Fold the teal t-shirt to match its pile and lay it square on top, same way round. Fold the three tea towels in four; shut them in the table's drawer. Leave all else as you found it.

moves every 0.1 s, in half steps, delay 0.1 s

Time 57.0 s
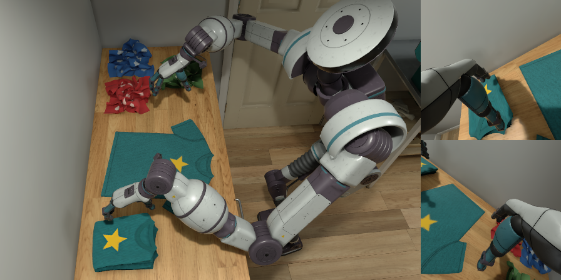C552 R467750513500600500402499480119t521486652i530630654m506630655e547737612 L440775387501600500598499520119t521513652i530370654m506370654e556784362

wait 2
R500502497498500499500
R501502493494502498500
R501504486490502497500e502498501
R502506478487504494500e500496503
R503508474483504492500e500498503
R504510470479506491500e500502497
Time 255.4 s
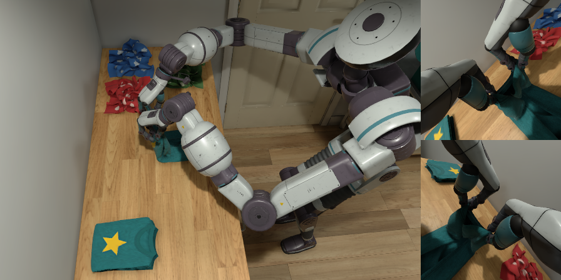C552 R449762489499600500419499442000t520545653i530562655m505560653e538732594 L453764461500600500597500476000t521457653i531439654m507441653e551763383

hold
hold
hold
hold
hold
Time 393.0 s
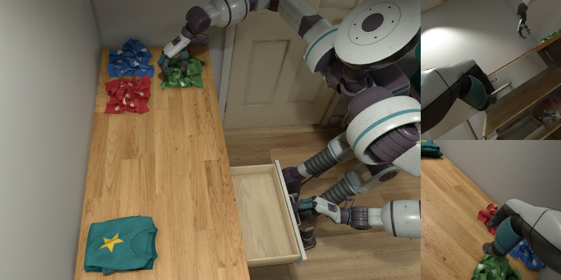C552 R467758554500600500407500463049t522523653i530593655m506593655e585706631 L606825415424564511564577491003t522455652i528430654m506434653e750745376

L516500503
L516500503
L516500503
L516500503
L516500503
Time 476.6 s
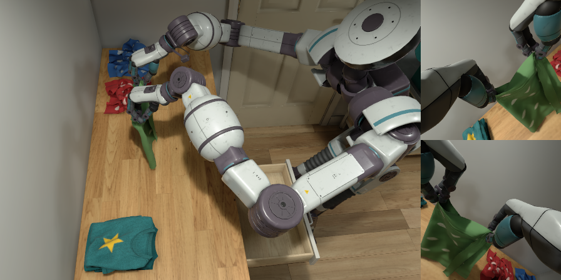C552 R441719490476597495406476478000t522547653i529568655m504556652e530729586 L446720447476597495596523487000t521452653i530437655m507447650e546695349

hold
hold
hold
hold
hold
R523496503499500502500 L525496504499500502500
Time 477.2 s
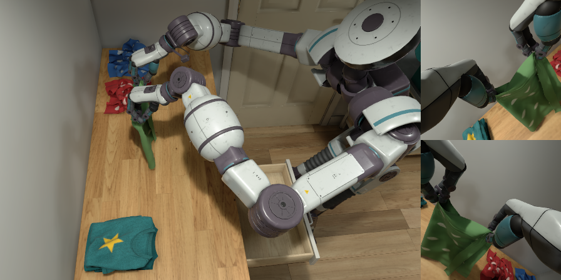C552 R441719490476597495406476478000t522547653i529568655m504556652e530729586 L446720447476597495596523487000t521452653i530437655m507447650e546695349

R548492508499500504500 L548492508499498504500
R562490509499500507500 L561490510499498507500
R564488510499500507500 L562488509499500507500e515496478
R559490509498500506500 L561492510498500506500e513492480
R557492510498500506500 L558492508498500506500e511490486
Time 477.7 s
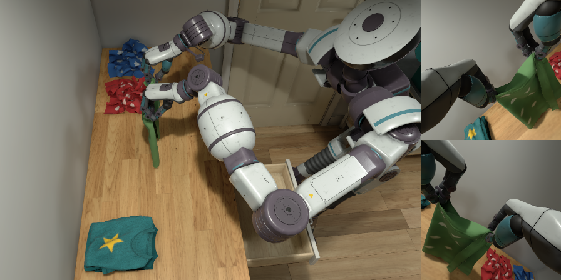C552 R453717492471596494407470478000t522547653i529568655m504556652e535729592 L459718449471596495595528487000t521452653i530437655m507447650e549695345

R557492510498500506500 L557492510498500506500e510492488
R559492509498500506500 L558492511498500506500e508494491
R562496509499500504500 L562496509498500506500e508496491
R563500507499500504500 L565500509498498506500e506498492
R565502509499500507500 L563502507498500506500e508498491
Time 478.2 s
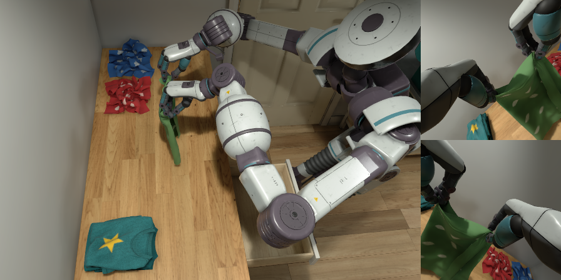C552 R468716494465594493409465479000t522547653i529568655m504556652e543729600 L473716451465593493593534487000t521452653i530437655m507447650e551694341

R565504509499500507500 L564506510498500506500e505498494
R565502509498500506500 L565504509498500506500e505496494
R565504509499500504500 L567504510498500506500
R565504509499500504500 L565504509498500506500
R558504508499500504500e531484528 L559504509499500504500
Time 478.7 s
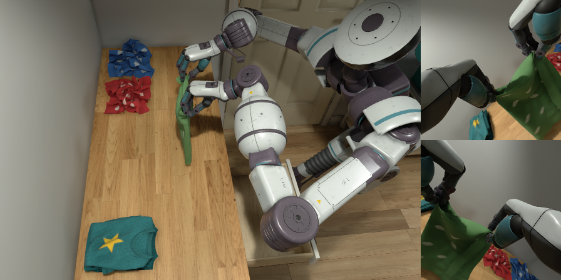C552 R484716496459591492411459479000t522547653i529568655m504556652e551727609 L490717453459591492591540487000t521452653i530437655m507447650e553693339

R535500505 L537502504
L514502501
R498502499500498500500 L498502499498498499500
hold
R499500502500500500500 L499500502
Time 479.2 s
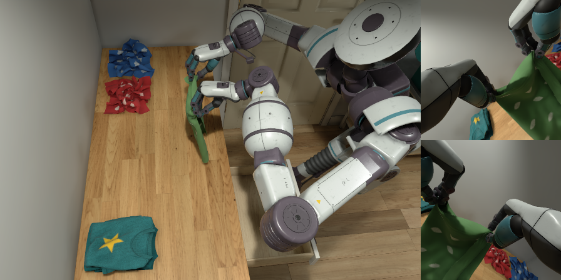C552 R490717497458590491412457479000t522547653i529568655m504556652e556725613 L496717454458590491590541487000t521452653i530437655m507447650e553694339

hold
hold
hold
hold
hold
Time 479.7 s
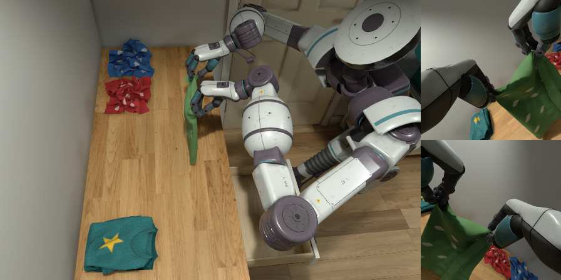C552 R490717497458590491412457479000t522547653i529568655m504556652e556725613 L496717454458590491590541487000t521452653i530437655m507447650e553694340

hold
L498500499
hold
hold
hold
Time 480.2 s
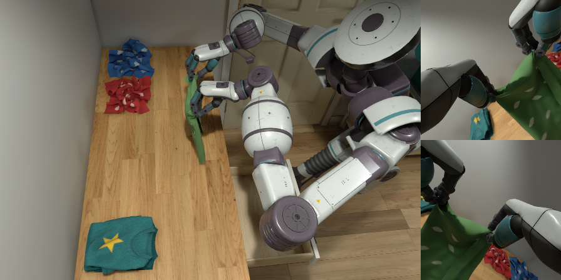C552 R490717497458590491412457479000t522547653i529568655m504556652e556725613 L496717454458590491590541487000t521452653i530437655m507447650e553694340

hold
R491524498501500496500 L488524498501500496500
R478550495503500490500 L475548496503502490500e505524494
R469564493504500485500 L465564495503502487500e504534495
R465562492503500487500 L464560494503502487500e505530494
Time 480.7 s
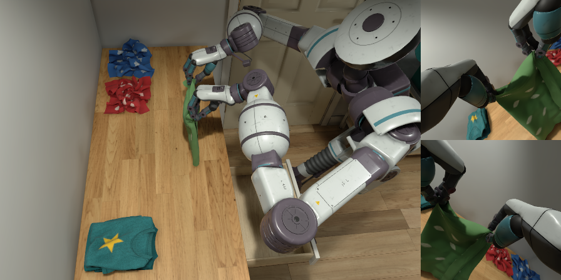C552 R488723497462592492410461479000t522547653i529568655m504556652e556727612 L493724454462592492592537487000t521452653i530437655m507447650e553696339

R461554494502500488500 L459554493504500488500e503528500
R457550493503500490500 L455548492503500490500
R452544492502500491500 L451544494502500491500
R449544493502500491500 L451544494502500491500
R450546495502500491500 L449546493502500491500
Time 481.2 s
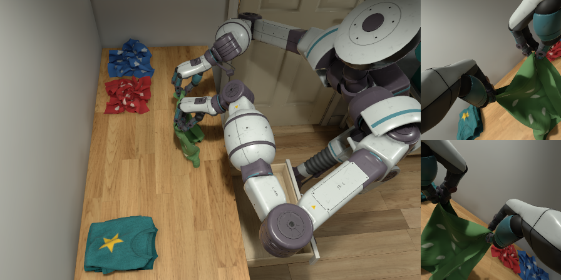C552 R477736495471596494407471478000t522547653i529568655m504556652e552733608 L483737452471596494595528487000t521452653i530437655m507447650e553703339

R451544494502500491500 L449544493503500493500e498518506
R451544494502500491500 L451544494503500493500e495518509
R449544493502500491500 L451542494503500493500e494518511
R450546495502500491500 L451546494503500490500e493520512
R448542494501500493500 L448544494502500491500e493518512
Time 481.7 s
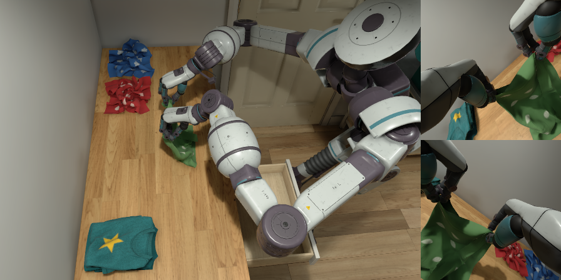C552 R465748493480598496405480477000t522547653i529568655m504556652e548738602 L470749451479598496597520488000t521452653i530437655m507447650e552709341

R451544494502500491500 L449544493502500491500e492518514
R451546494502500491500 L449544493502500491500e490518515
R451544494502500491500 L449544493503500493500e492516514
R449544493502500491500 L449544493503500493500
R451544494e481510472 L451544494502500494500
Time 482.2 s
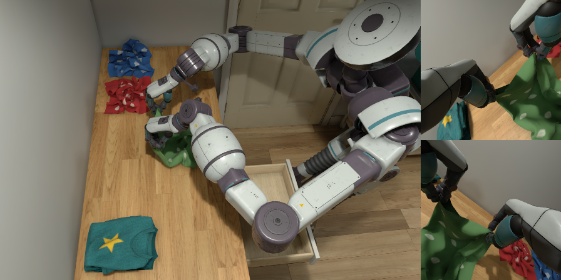C552 R452759492488599498403488477000t522547653i529568655m505556652e543742595 L457760449488599497599512488000t521452653i530437655m507447650e549713345

R452542492501500496500e484510475 L453542495502500494500
R453540495501502496500e484510475 L454540494501500496500
R454540494501500496500 L452538492
R453542495 L452542492503500497500
R453540495500500497500 L452542492501500496500
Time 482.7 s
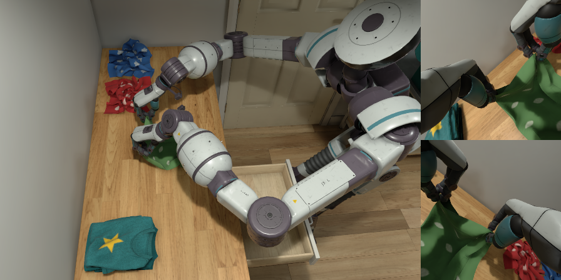C552 R440770490494600499403494477000t522547653i529568655m505556652e538745587 L445771447493600498599507488000t521452653i530437655m507447650e546717351

R453540495501500496500 L452540492501500496500
R454540494501500496500 L453538495
R454540494501500496500m502493496 L452540492503500497500
R454542494 L453542495501500496500e484508533
R453540495501502498500 L452540492501500496500
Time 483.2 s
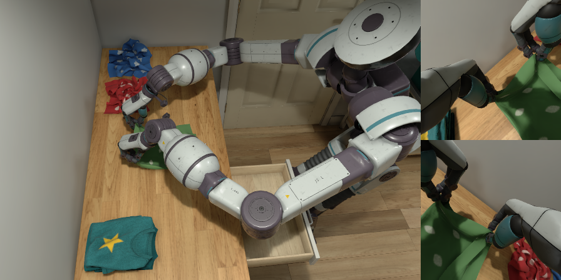C552 R428781489498600499403498477000t522547653i529568655m504556652e534748578 L433781446498600500599502488000t521452653i530437655m507447650e543722358

R454540494503500497500 L453538495
R455536495501500498500e482500468 L457538493501498498500
R461536494 L461536497
R463536498 L463534496
R467534496 L466534498
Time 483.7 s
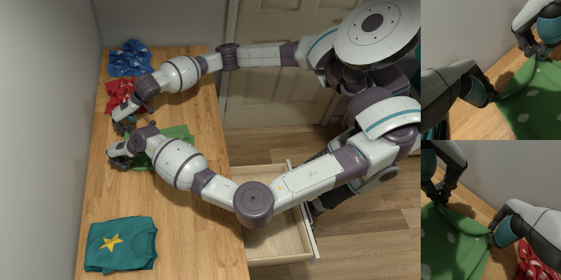C552 R417791487500600500403500477000t522547653i529568655m504556652e529750570 L422791444500600500599500488000t521452653i530437655m507447650e539725368

R477520500 L477522497
R491508498
hold
R503498500
hold
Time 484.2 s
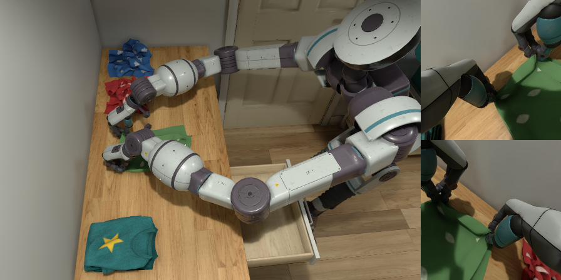C552 R413794487500600500403500477000t522547653i529568655m505556652e528751566 L418795444500600500599500488000t521452653i530437655m507447650e538727372

hold
R498502499
R498502499
hold
hold
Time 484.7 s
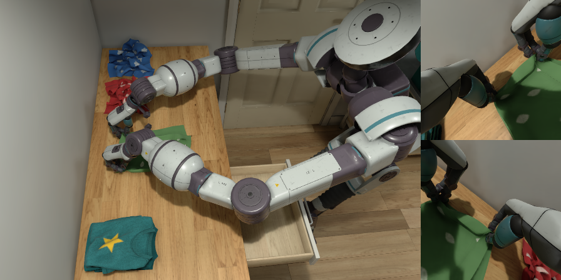C552 R413794487499600500403500477000t522547653i529568655m505556652e528751566 L418795444500600500599500488000t521452653i530437655m507447650e538727372

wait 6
R500506500501500496500
R498512499502500491500
R498514499502500488500
R496512499500500490500
R498510499501500493500
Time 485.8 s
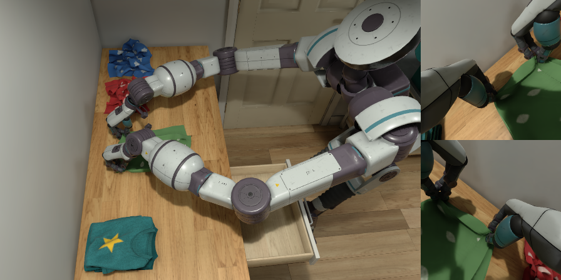C552 R413796487505600501403505477000t522547653i529568655m505556652e527751564 L418795444500600500599500488000t521452653i530437655m507447650e538727372

hold
hold
hold
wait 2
R500502500
hold
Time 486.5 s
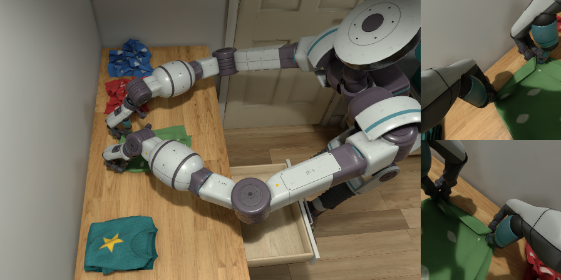C552 R413797487507600501403508477000t522548653i529568655m505554651e526750562 L419795444500600500599500488000t521452653i530437655m507447650e538727372

hold
R500502500
hold
hold
R500502500
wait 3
R499502502t503528488i500481492m501500499
Rt501506496i501500498m500517503
R500502500t499483500i500518500m499532504
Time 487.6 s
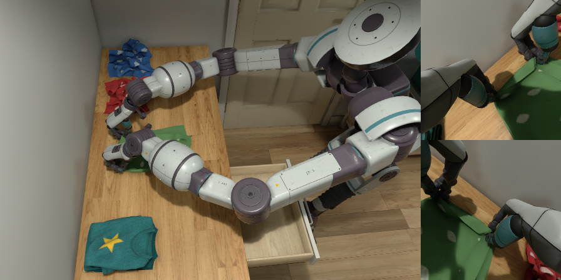C552 R413798487507600501403508477000t522548653i530568655m506555651e526751562 L419795444500600500599500488000t521452653i530437655m507447650e538727372

Rt499475501i499519500m500535504
Rt499473502i499523500m501524501
Rt500487501
Rt500496500i500510500m500503500
Rt500501500i501505500
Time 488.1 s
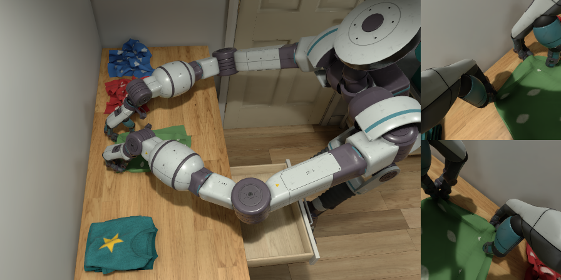C552 R413798487507600501403507477049t521523654i529592654m506592654e526751562 L419795444500600500599500488000t521452653i530437655m507447650e538727372

hold
Ri501501500
R497502500
R496504499502500501500i500499501
R494504498500500503500i500499501
R494502498i500499501
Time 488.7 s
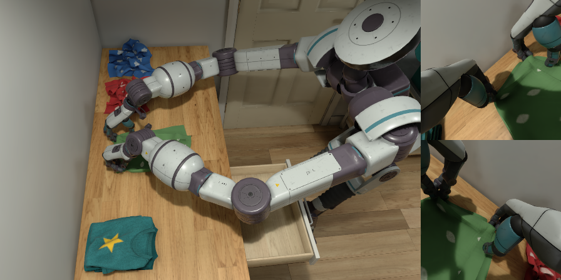C552 R412798487506600502403507477049t521524654i530594655m505592655e526751562 L419795444500600500599500488000t521452653i530437655m507447650e538727372

R493504499i500499500
R491504498500500500500
R491504498
R493504499499500502500
R494504498
